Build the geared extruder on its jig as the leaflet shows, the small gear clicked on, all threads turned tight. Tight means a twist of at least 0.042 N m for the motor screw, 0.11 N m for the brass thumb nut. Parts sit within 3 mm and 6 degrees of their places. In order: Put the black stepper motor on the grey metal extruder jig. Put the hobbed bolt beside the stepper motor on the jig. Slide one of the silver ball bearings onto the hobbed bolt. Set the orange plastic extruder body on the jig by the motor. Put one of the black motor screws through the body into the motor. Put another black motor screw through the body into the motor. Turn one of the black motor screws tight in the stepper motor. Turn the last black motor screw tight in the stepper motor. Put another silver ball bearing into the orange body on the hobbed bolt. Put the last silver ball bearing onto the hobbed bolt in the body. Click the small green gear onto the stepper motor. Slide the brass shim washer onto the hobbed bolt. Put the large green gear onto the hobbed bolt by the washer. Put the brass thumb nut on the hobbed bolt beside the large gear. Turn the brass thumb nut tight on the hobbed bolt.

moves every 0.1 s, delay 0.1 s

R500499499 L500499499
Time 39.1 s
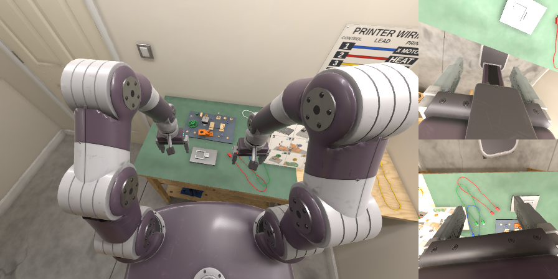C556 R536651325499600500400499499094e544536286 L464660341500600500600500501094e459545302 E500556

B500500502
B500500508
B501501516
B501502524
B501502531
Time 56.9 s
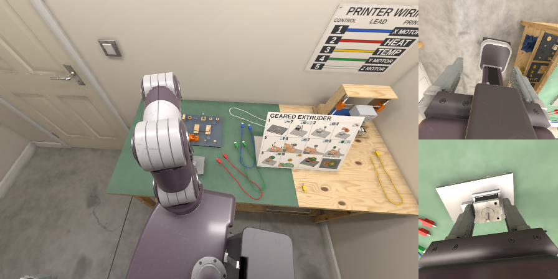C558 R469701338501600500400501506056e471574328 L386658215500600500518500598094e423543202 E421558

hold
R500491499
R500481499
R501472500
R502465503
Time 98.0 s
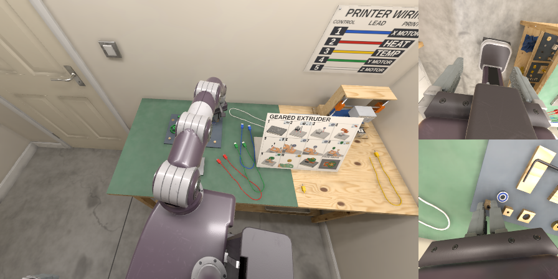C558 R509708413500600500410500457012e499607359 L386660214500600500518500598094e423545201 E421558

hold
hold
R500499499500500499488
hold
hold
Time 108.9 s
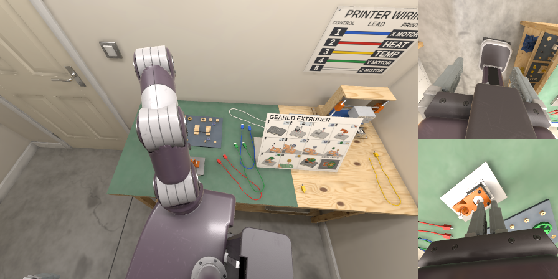C558 R465693342499600500403499525013e467565340 L386661215500600500518500598094e423546202 E421558

R501499499500445500500
R501499499500445500500e500500502 Le501500500
R501499499501446500500
R500499499501445500500
R500499499500444500500
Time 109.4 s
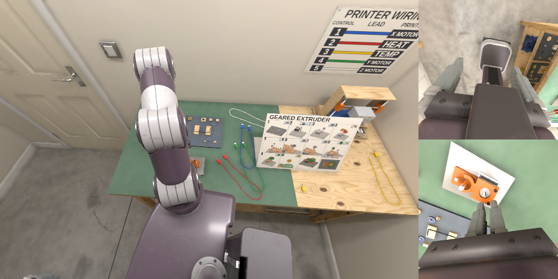C558 R465693342499600500431500428013e467565339 L386661215500600500518500598094e423546202 E421558

R500499499500445499500e501500497
R501499499501446499500
R500499499501445500500
R500499498500444500500e501500498
R501499499500447500500
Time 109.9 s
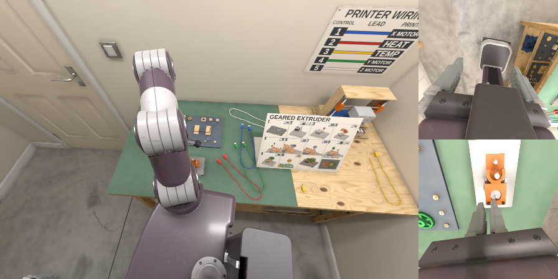C558 R465693342499600500530500405013e468565337 L386660215500600500518500598094e423546202 E421558

R501500499501453500500e502501496
R501502499501463500500
R500506499500479500500
R500510499e498511506
R500510500e498510506
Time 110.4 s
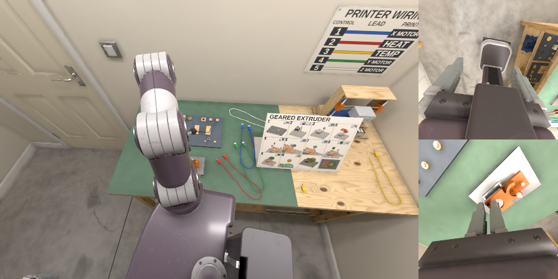C558 R465695342499600500582500443013e468568337 L386660215500600500518500598094e423546202 E421558

R500506500e499507504
R501502499
hold
hold
hold
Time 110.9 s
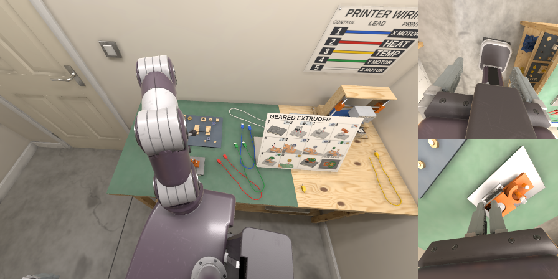C558 R465697342499600500582500443013e468570338 L386660215500600500518500598094e424546202 E421558

R500499499500500500488
hold
hold
hold
R501499499500508500500
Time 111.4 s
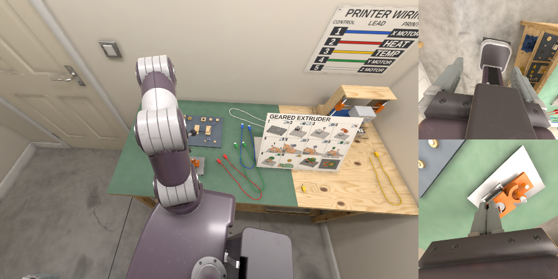C558 R465697342499600500582501443006e467570338 L386660215500600500518500598094e424546202 E421558

R501499499500523500500
R501499499500537500500
R500499499500548500500
R500499499500553500500
R501499499500554500500
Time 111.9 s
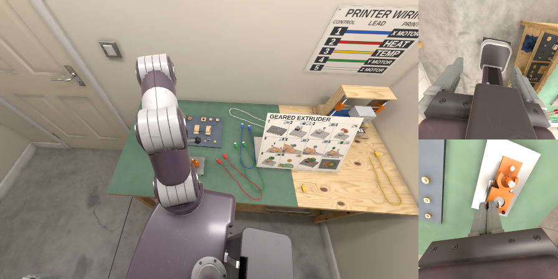C558 R465697342499600501522501402006e467570340 L386660215500600500518500598094e424546202 E421558

R501499499499554500500
R500499499499555500500
R500499499500555500500
R501499499500555501500
R501499499500555501500
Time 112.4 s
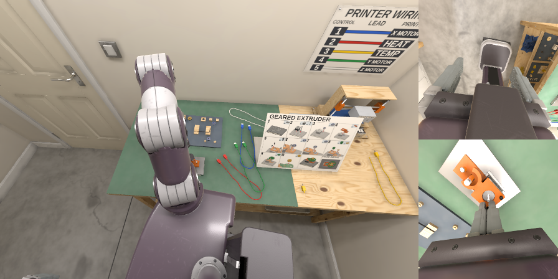C558 R465697342500600500425500433006e467570340 L386660215500600500518500598094e424546202 E421558

R501499499500555500500
R500499499499554500500
R500499499500555501500
R501499499500555501500
R501499499500554500500
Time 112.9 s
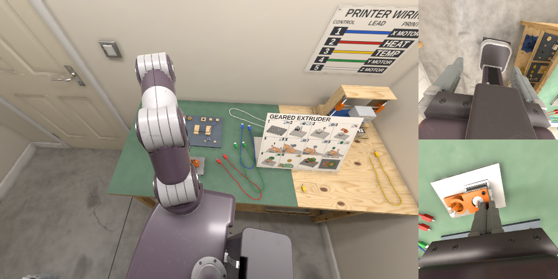C558 R465697342499600500406499533006e467570341 L386660215500600500518500598094e424546202 E421558

R500499499500555500500
R500499499500555501500
R501499499500555501500
R500499499500555500500
R500499499500556500500
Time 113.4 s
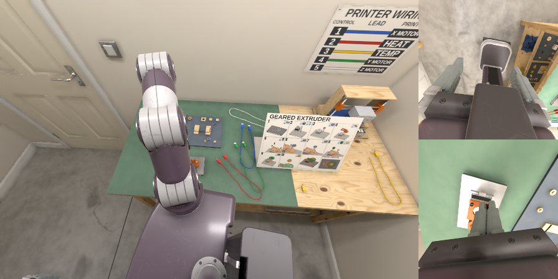C558 R465697342500600500482500598006e466570342 L386660215500600500518500598094e424546202 E421558

R500499499500556500500
R501499499500554500500
R500499499500555500500
R500499499500551501500
R500499499500543501500
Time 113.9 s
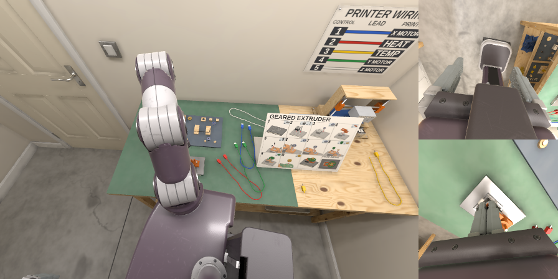C558 R465697342499600501576500565006e466570342 L386660215500600500518500598094e424546202 E421558

R501499499500530500500
R500499499500513500500
hold
hold
hold
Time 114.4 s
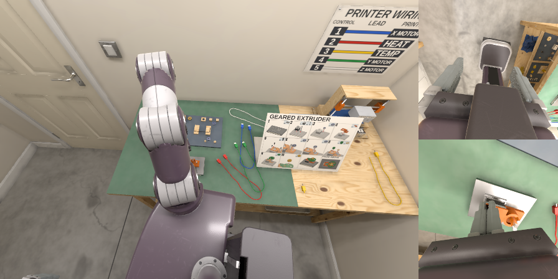C558 R465697342499600501591500542006e466570343 L386660215500600500518500598094e424546202 E421558

R500499499500500500510
R500499499500500500507
hold
hold
hold
hold
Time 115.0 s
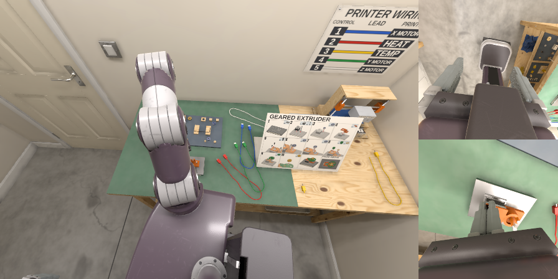C558 R465697342499600501591500542010e466570342 L386660215500600500518500598094e424546202 E421558

R501499499
hold
R501495499
R501487499
R501484498500492500500
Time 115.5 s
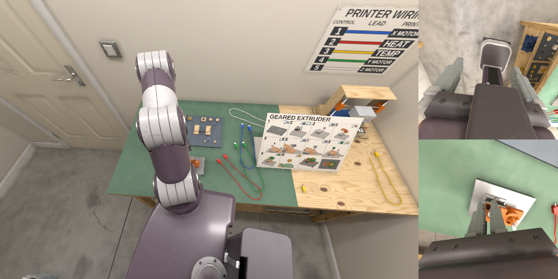C558 R465695342499600501591500542013e467567341 L386660215500600500518500598094e424546202 E421558

R501490498500477500500
R500496499500463500500
R500498499500453500500e500499499
R501499499500448500500
R501499499501447500500e501500498
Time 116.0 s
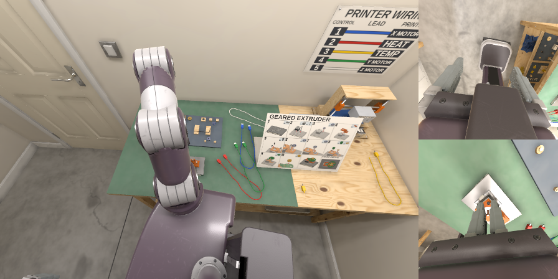C558 R465693342499600500539500592013e467565339 L386660215501600500518500598094e423546202 E421558

R501499499501446500500
R501499499500446499500e500500498
R500499499500446499500
R500499499500446500500
R501499499501446500500
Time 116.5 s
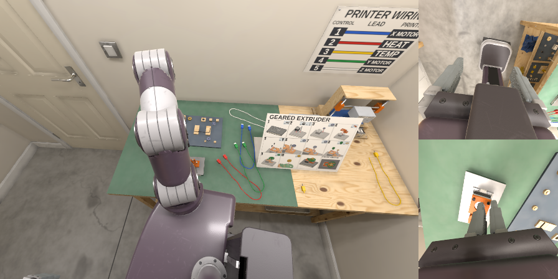C558 R465693342500600500440500580013e468565337 L386661215501600500518500598094e423546202 E421558

R501499499501445500500e502500495 Le501500500
R501499499500446500500
R501499499500446500500
R501499499500446499500
R501499499501446499500
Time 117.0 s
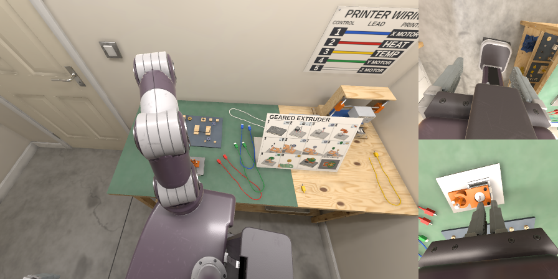C558 R465693342500600500401500487013e468566334 L386660215500600500518500598094e423546202 E421558

R500499499501447500500
R500499499500447500500
R501499500500446499500
R501499500500446499500
R501499499500446500500
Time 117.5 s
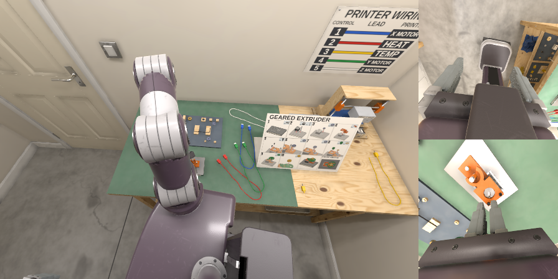C558 R465693342500600500462500408013e469566333 L386661215500600500518500598094e423546202 E421558

R501499499501447500500
R501499500501447500500
R500499499500447499500
R500500499500452499500
R500500500501459500500
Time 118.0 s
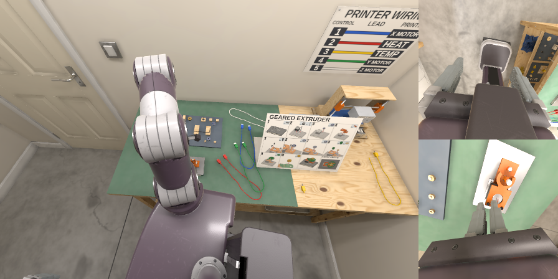C558 R465693342500600500559500419013e468566333 L386661215500600500518500598094e423546202 E421558

R501504499501472500500
R501509499500488500500
R500510500
R500507500
R501504499
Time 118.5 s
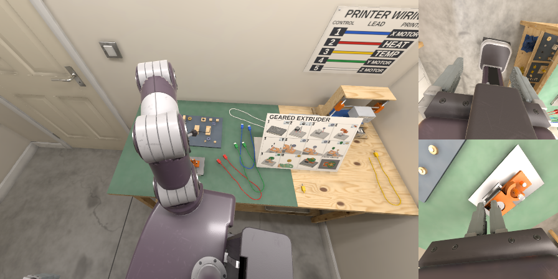C558 R465697342499600500578500437013e469570333 L386660215500600500518500598094e424546202 E421558

hold
hold
hold
hold
R499499499
hold
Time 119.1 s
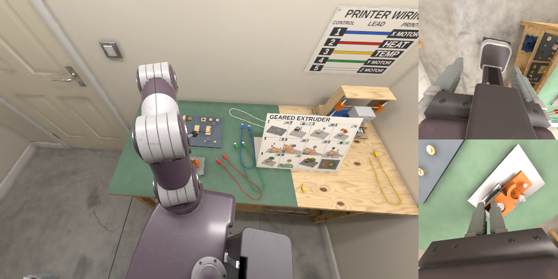C558 R465698342499600500577500437013e468571333 L386661215500600500518500598094e423546202 E421558

hold
R500499498
hold
hold
R500499499500500500488
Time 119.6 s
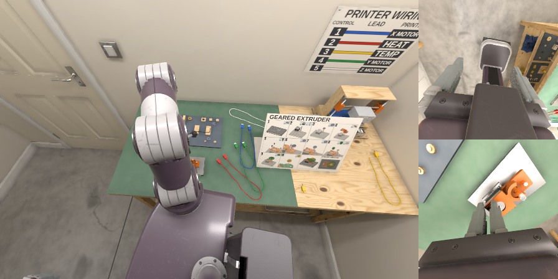C558 R465698342499600500577500437013e468571333 L386661215500600500518500598094e423546202 E421558

hold
hold
R501499500
R501499500500502500500
R500499500500515500500
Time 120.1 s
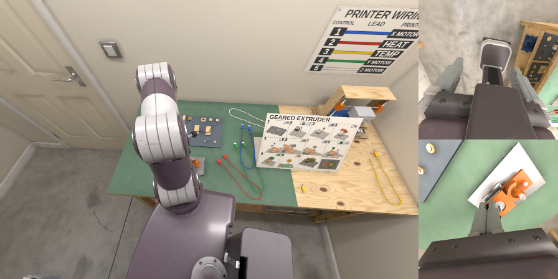C558 R465698342500600500577500436006e468571333 L386661215500600500518500598094e424546202 E421558

R500499499500530500500
R500499499501542500500
R500499499500550501500
R501499499500553501500
R501499499500554500500
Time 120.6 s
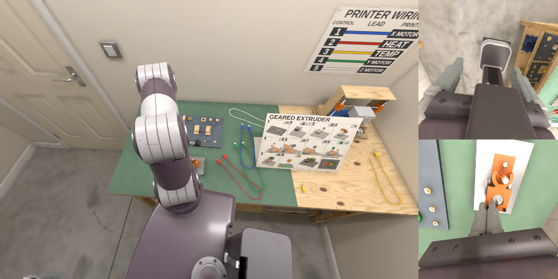C558 R465698342499600500505500400006e468571333 L386661215500600500518500598094e423546202 E421558

R500499499500554500500
R500499499500553501500
R500499499500553501500
R500499498500553501500
R500499498500554501500
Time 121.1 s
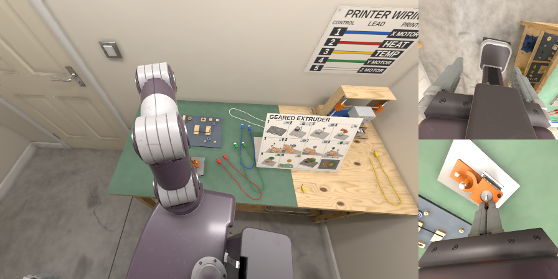C558 R465698342500600501416500446006e468571332 L386660215500600500518500598094e423546202 E421558

R500499498500553501500
R500499498500552501500
R500499498500553501500e498499512 Le501500500
R500499498500553501500e497499515 Le502500500
R500500498499554501500
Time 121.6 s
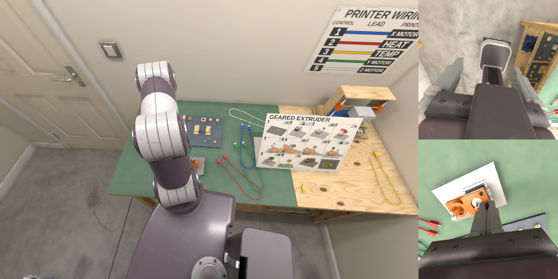C558 R465698342500600501411499546006e467571336 L386661215500600500518500598094e424547202 E421558

R500500499499553501500
R500499498500553501500
R499499498500554500500
R499499498500554500500
R500499499500553501500
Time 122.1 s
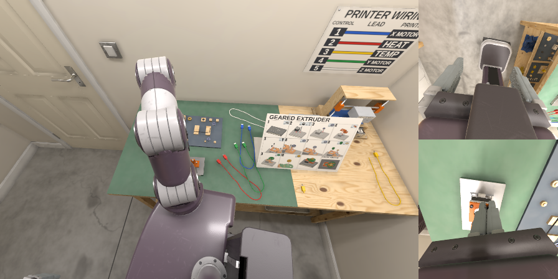C558 R465698342500600500495500600006e466571338 L386661215500600500518500598094e424547202 E421558

R500499499500554501500
R500499499500554500500
R500499499499552500500
R500499499499546500500
R500499499500537500500
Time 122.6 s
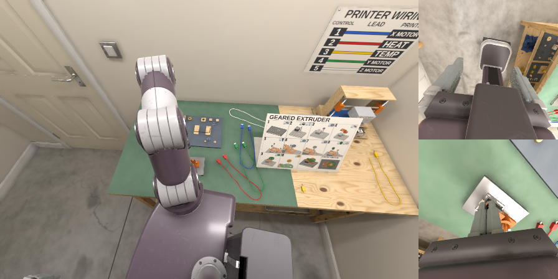C558 R465698342500600500581500559006e466571340 L386661215500600500518500598094e424547202 E421558

R500499499501521500500
hold
hold
R500499499500500501510
R500499499500500501507
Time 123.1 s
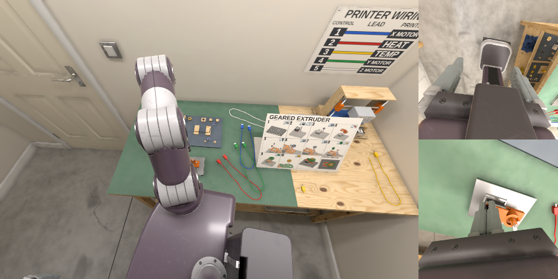C558 R465698342500600501590500543016e466571340 L386661215500600500518500598094e424547202 E421558

hold
hold
R501498499
R501491499
R501484499500497500500
R501487498500484500500
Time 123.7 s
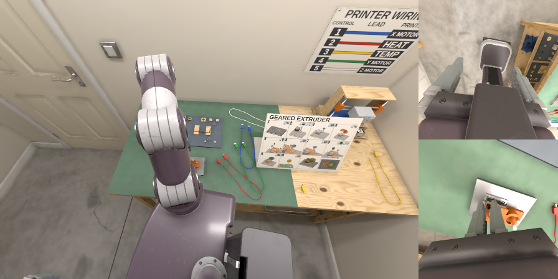C558 R465696342499600501590501544013e467567338 L386661215500600500518500598094e424547202 E421558

R500494498500469500500
R500497499500457499500
R501499499500448499500
R501499498500446500500
R501499498500445500500
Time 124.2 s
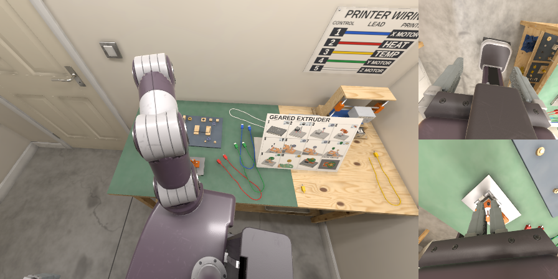C558 R465693342500600500536500593013e468566334 L386661215501600500518500598094e424547202 E421558

R501499499500445500500
R501499499501444500500e501501499
R501500499501445500500
R501499499500445500500
R501499499500445499500 Le496497501
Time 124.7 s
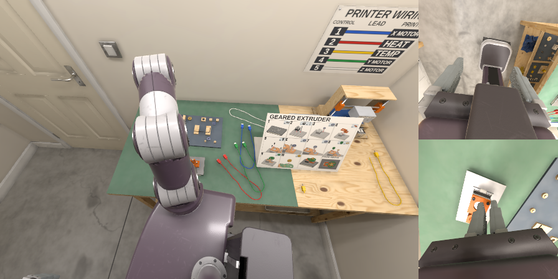C558 R465692342499600501435499576013e468565333 L386660215500600500518500598094e424546202 E421558

R500500499500445499500
R500499499500446500500
R501499498500446500500
R501499499501445500500
R501499500501445499500
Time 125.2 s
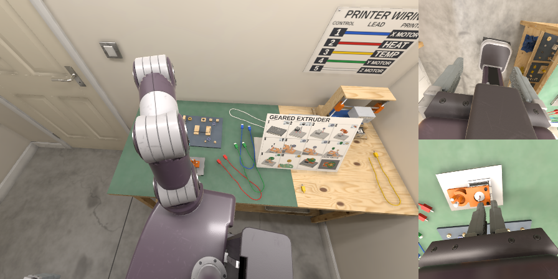C558 R465693342499600500402499478013e469566332 L386661215501600500518500598094e423546202 E421558

R501499499500446499500
R500499500500445499500
R500499499500445500500
R501499499500445500500
R501499499501445499500
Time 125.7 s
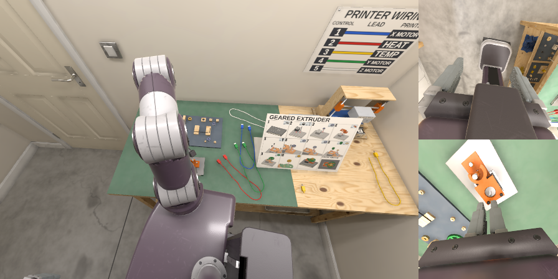C558 R465693342499600500473500404013e469566333 L386661215500600500518500598094e423546202 E421558

R501499500501445499500
R501499499500445500500
R500500499500447500500
R500500499501454499500
R500501500501463499500
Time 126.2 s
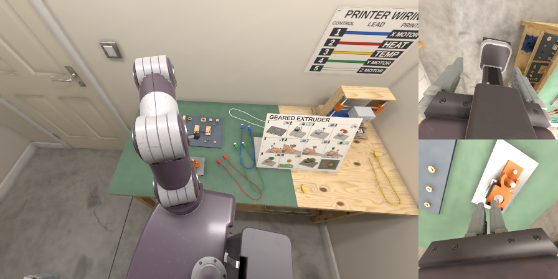C558 R465693342500600500570500428013e468566332 L386661215500600500518500598094e423546202 E421558

R500506500500480500500
R501511499500494500500
R501510499
R500505499
R500502499
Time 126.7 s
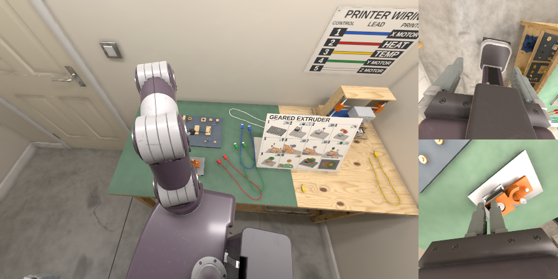C558 R465698342500600500586500449013e468571333 L386661215500600500518500598094e423546202 E421558

hold
hold
hold
R501499498
hold
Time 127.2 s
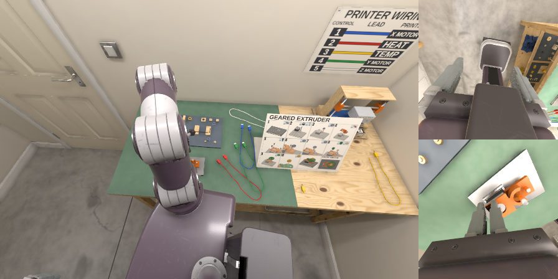C558 R465698342500600500586500449013e468571332 L386661215500600500518500598094e423546202 E421558

R501499499
hold
R501499499
hold
R501499499500500501488
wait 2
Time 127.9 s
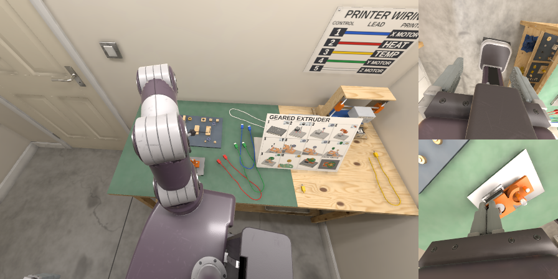C558 R465698342499600500586501448006e469571332 L386661215500600500518500598094e423546202 E421558

hold
R500499499500502500500
R500499499500515500500
R501499499500531500500
R501499499500543500500
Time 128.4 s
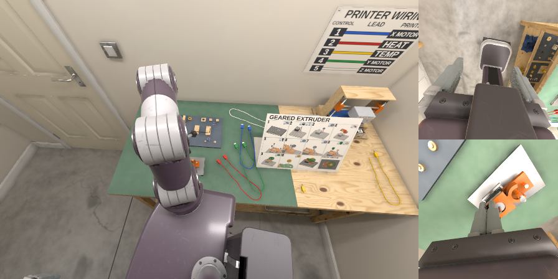C558 R465698342500600500571500429006e468571332 L386661215500600500518500598094e423546202 E421558

R500499499500551501500
R500499499500554501500
R501499499500555501500
R501499499500555501500
R500499498499555500500
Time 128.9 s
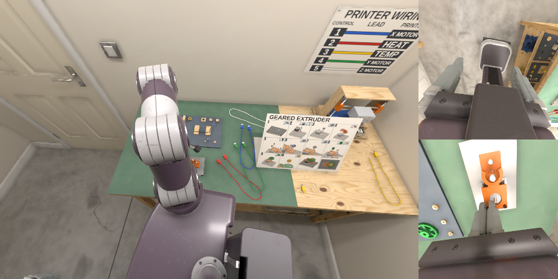C558 R465698342499600501474500403006e469571332 L386661215500600500518500598094e423546202 E421558

R500499498499554500500
R500499499500554501500
R501499499500555501500
R501499499500555501500
R500499499500555500500
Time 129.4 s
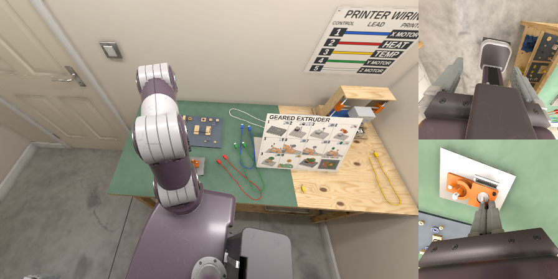C558 R465698342500600500403500477006e468571333 L386661215500600500518500598094e423546202 E421558

R500499499500555500500
R500499498500555501500
R501499498500555501500
R501499499500555500500
R501499499500555500500
